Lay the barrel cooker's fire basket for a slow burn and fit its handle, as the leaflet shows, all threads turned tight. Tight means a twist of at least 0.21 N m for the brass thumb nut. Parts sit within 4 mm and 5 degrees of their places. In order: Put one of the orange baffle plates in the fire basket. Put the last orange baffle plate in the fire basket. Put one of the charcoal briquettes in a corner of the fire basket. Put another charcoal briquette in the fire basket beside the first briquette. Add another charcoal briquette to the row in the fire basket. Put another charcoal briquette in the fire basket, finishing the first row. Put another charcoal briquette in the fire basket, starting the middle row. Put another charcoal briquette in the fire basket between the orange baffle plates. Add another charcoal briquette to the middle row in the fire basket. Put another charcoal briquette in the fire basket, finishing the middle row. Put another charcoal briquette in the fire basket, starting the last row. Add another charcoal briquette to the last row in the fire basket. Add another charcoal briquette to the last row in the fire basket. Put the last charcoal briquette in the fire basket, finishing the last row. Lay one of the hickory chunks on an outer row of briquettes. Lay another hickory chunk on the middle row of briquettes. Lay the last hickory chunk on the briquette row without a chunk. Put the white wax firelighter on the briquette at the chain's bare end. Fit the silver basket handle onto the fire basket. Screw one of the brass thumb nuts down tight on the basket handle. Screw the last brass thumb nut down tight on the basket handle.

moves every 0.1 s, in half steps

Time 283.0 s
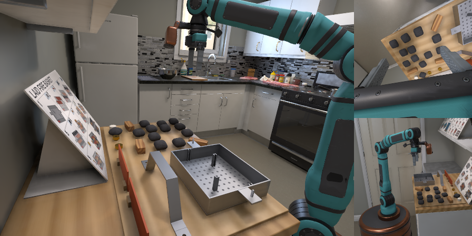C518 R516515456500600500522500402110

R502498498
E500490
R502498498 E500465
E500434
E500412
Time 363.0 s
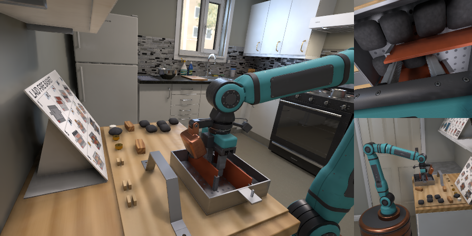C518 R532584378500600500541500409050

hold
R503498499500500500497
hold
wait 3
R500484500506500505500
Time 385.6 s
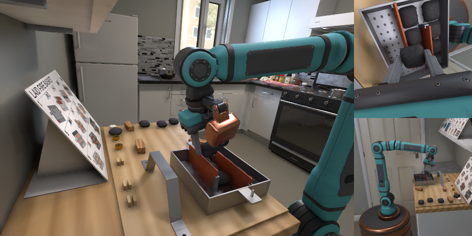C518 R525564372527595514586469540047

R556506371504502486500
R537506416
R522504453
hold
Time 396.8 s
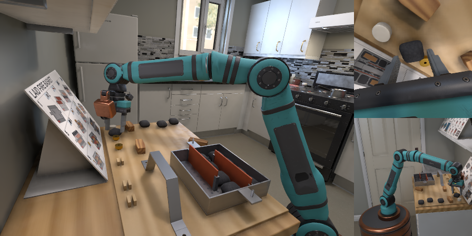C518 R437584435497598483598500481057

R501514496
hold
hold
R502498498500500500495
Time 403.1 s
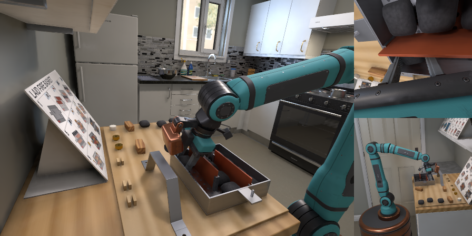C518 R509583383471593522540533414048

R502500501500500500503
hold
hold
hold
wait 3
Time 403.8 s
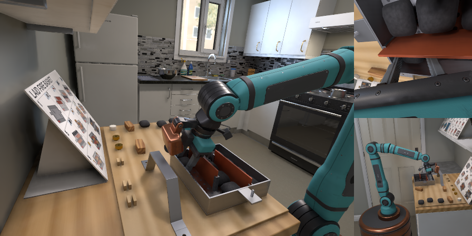C518 R509583383471593522540533414050

R510470493
R518440489
R525402490
R525386503498500499507
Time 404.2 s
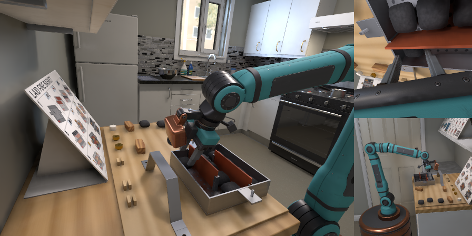C518 R511574381471593522540533415050

R504406548493500497500
R480442599489500495500
R460476642486502493500
R450492664486502493500
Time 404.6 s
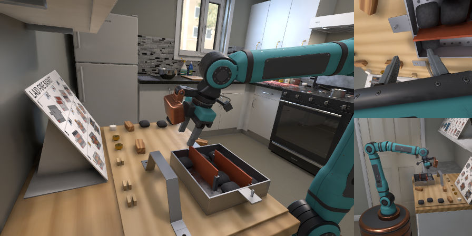C518 R508565395473595517541527413057

R448496672485502493500
R448498674485502493500
R447498676485502493500
R446500675485502493500
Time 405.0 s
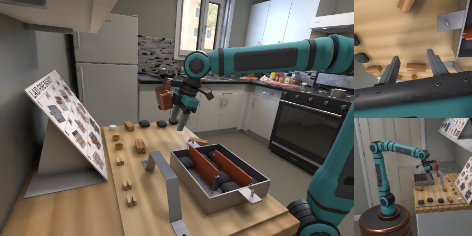C518 R500565420477597509541518410057

R446500676485502493500
R445500675485502493500
R445500675485502493500
R446502673485500493500
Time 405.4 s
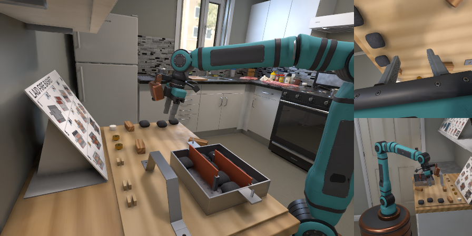C518 R492565446481598501541509409057

R449520668485500493500
R453542654487500494500
R466568616491502496500
R478580573495502498500
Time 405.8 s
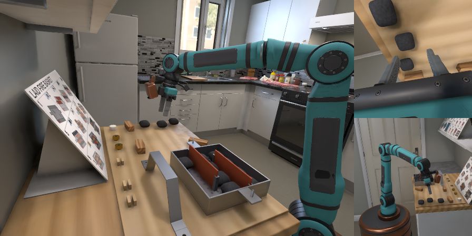C518 R485572468484598493541501409057

R491566535
hold
hold
R502504501500500500500
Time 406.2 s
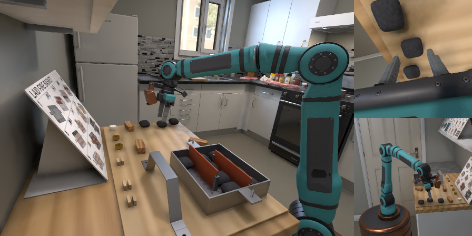C518 R484578471484598493540500408057

R502498501
hold
R503500499
R499520497
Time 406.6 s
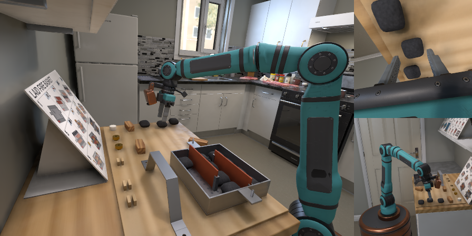C518 R484579471484598493540500408057

R496538494
R494542493
R496530494
hold
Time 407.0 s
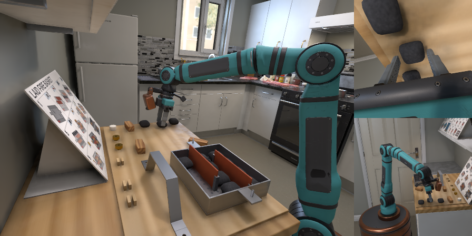C518 R483584471484598493540500408057

hold
R503500499
R503498499500500500495
hold
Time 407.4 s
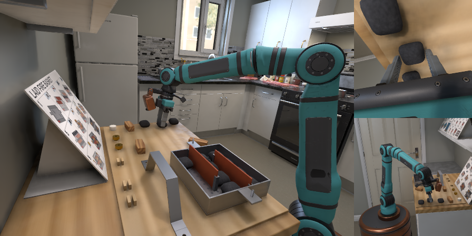C518 R483585471484598493540500408052

R503498499500500500495
hold
R503498499500500500495
hold
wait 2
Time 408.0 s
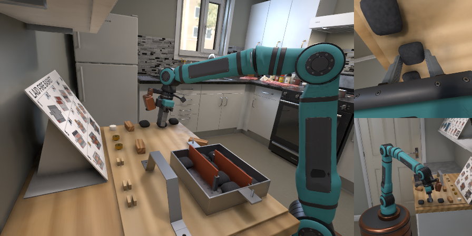C518 R483585471484598493540500408047

R503466499
R502432496
R507386484502500501500
R514362463504500502500
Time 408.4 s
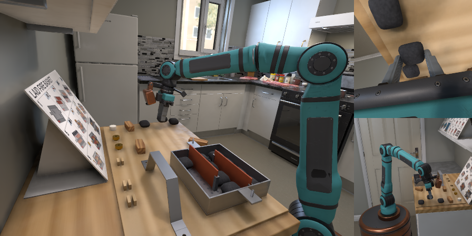C518 R483576470484598493540500408047

R528380421507498503500
R540416378509498504500
R550456345511498505500
R557480328511498505500
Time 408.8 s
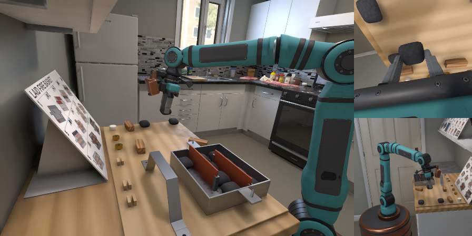C518 R488563453482598498541505409047

R559492323513500506500
R561498319512500508500
R562500319512500508500
R561500319510498507500
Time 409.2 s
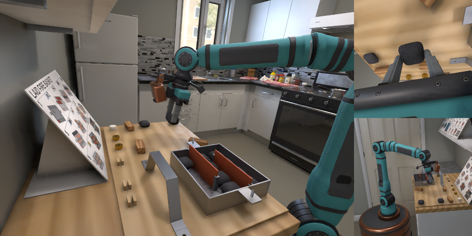C518 R497563426479598505541513410047

R561500319510498507500
R561500319511498505500
R562500319511498505500
R562500320511498505500
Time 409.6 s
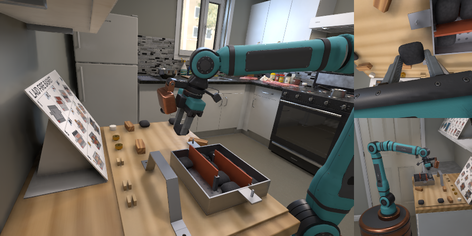C518 R505563403477597510541519411047

R561500319510498507500
R559500324510498507500
R551504345508498506500
R543506374507500503500
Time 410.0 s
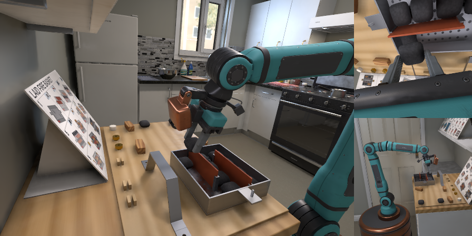C518 R513564376473595516541527413047

R528506416
R517504455502500501500
hold
hold
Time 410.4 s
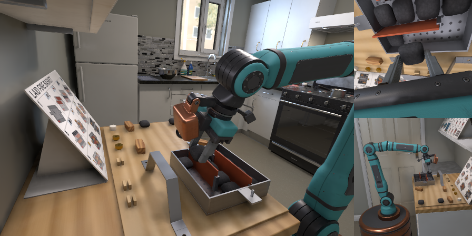C518 R516565366472594518541529413047

hold
hold
R498518504493500497508
R497540507487500494500
R493568514480500491500
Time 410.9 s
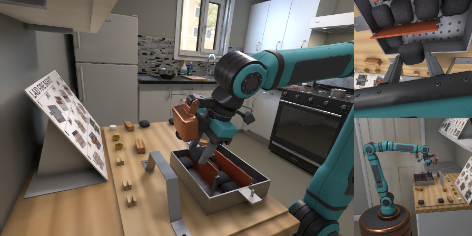C518 R516567366474595516541526413047

R492584518476500489500
R492586516480500491500
R493576514
R496552514
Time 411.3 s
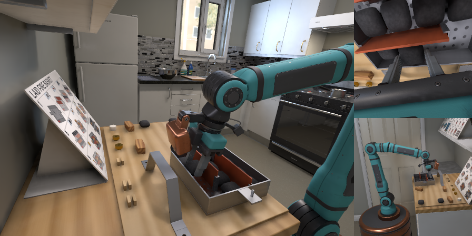C518 R515578368478597507542515411047

R497530512
R497510512
R497502512
hold
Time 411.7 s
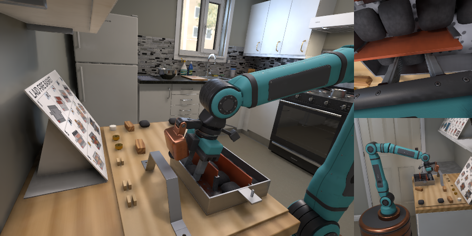C518 R514583370479598505542514410047

R499498506502500501500
R502498501514500507500
R503496499527500513500
R504498497526500515500
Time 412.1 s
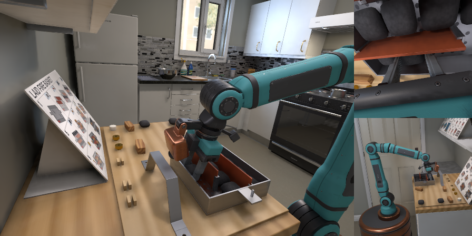C518 R514583371477597510542519411047

hold
hold
R500498500504500502500
hold
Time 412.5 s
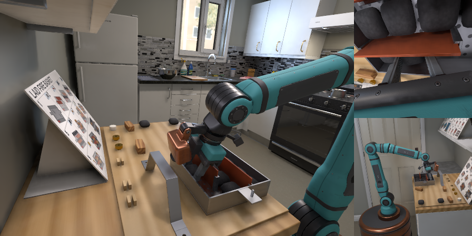C518 R514583371472594518541528413047

hold
R502498501
hold
R502498501500500500510
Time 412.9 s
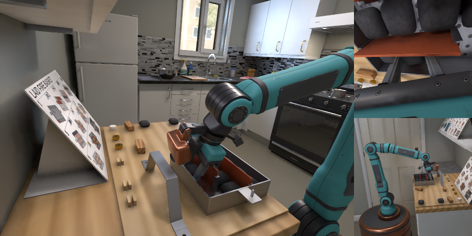C518 R514583371473594518541528413048

R502498501500500500503
R502498501500500500497
hold
hold
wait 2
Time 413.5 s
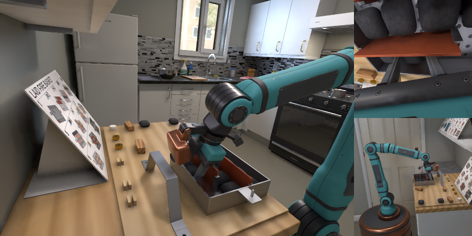C518 R514583371473594518541528413050

hold
R502498501500500500497
hold
hold
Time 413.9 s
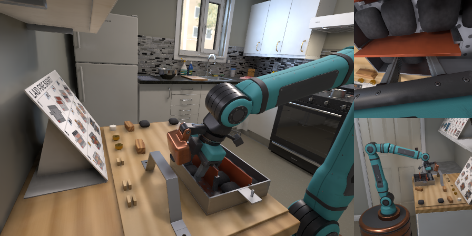C518 R514583371473594518541528413051

R510468493
R517438492
R513408510498500499500
R498400541495500497506
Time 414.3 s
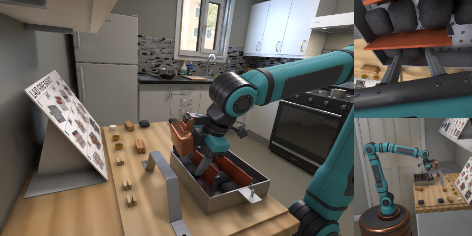C518 R515575371473595518541528413051

R468422587491500496500
R442454625489500495500
R421482649487500494500
R413494662487498494500
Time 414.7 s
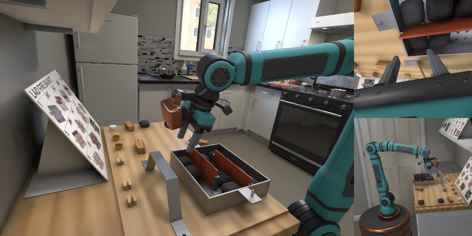C518 R509567385475596513542522412057

R408500667487498494500
R409500669489498495500
R407500671489500495500
R409500671489500495500
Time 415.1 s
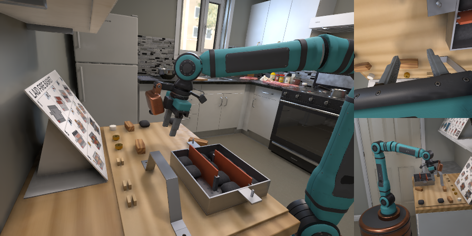C518 R493567413479598505543514411057

R409502671487500494500
R409502671487500494500
R408502669487500494500
R407504669489500495500
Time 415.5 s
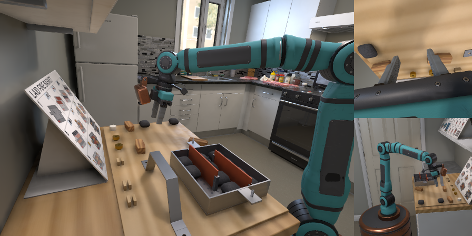C518 R479568438482598498544506410057

R409518665489500495500
R414536659491500496500
R428554636
R443562608
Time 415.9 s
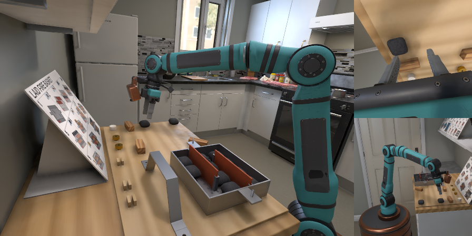C518 R466573461485599492544500410057

R465548568
R483528536
R494510513
hold
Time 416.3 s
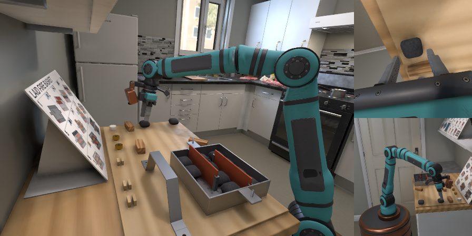C518 R463578467485599493544500410057

hold
hold
R499520497499498502500
R496540494
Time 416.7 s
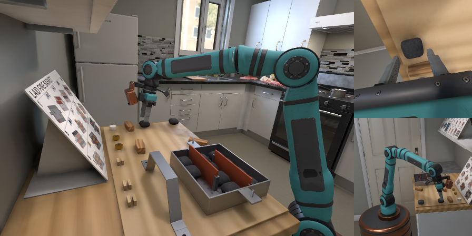C518 R463579468484599493544500410057

R496544494
R498532495
R499514497
hold
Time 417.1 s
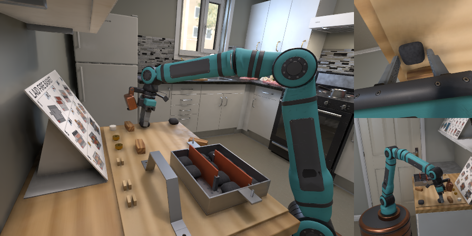C518 R462585467484598492544500410057

hold
R501498498500500500495
hold
R503496499500500500495
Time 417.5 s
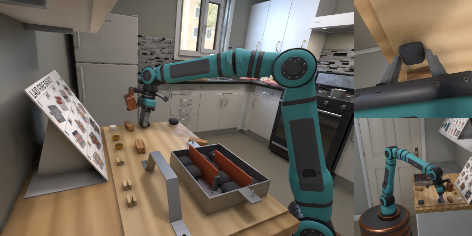C518 R462585467484598492544500410048

hold
R503496499500500500495
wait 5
R504496497
hold
hold
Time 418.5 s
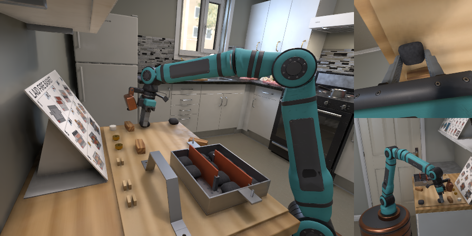C518 R462585467484598492544500410047

R502468496
R502436496
R507394490
R514368476502500501500
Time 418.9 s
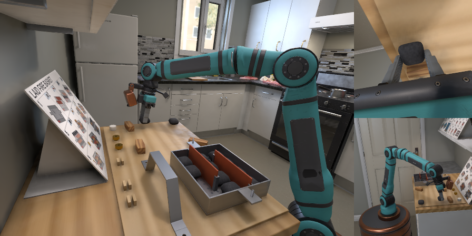C518 R462579467484598492544500410047

R535380439504500502500
R554410400507500504500
R572448368509502504500
R582474353509500504500
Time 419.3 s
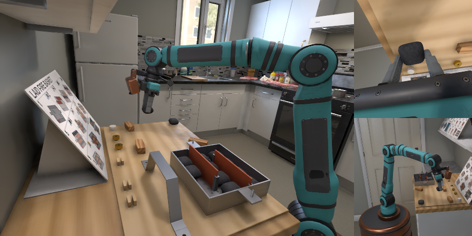C518 R468564455483598495544503410047

R584490347509500504500
R586496346509500504500
R586498342509502504500
R588498343509502504500
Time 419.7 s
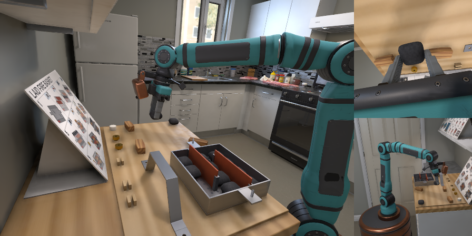C518 R480563432481598500544509410047

R588498342509500504500
R587498342509500504500
R587498342509500504500
R587500342508500506500
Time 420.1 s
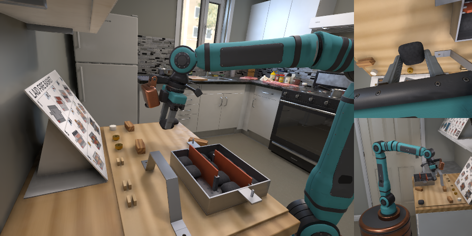C518 R491563412479598505543514411047

R586500344508500506500
R586500344508500506500
R586498344509502504500
R586500344509502504500
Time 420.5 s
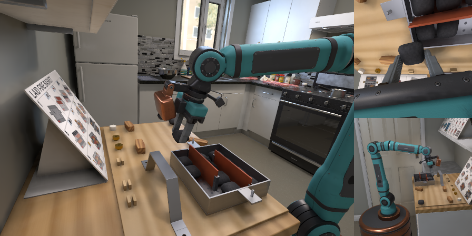C518 R505563385475596511542521412047

R585498344509502504500
R582500349509500504500
R573502366507500503500
R559506393505500503500
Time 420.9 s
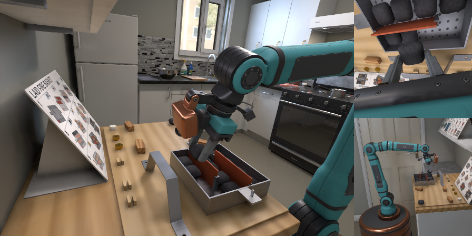C518 R517563363473595517541527413047

R539504430
R522502462
hold
hold
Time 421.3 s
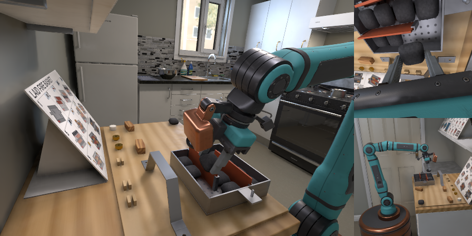C518 R522564354472594518541528413047

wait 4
R502500501
hold
hold
R498518508500500500508
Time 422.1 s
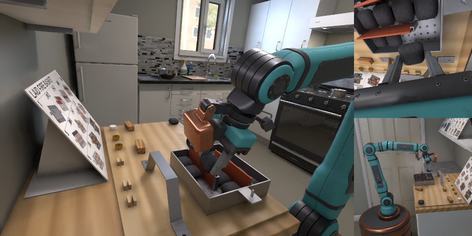C518 R522564354473595518541528413047

R496540514
R491568520
R489584524
R488586525
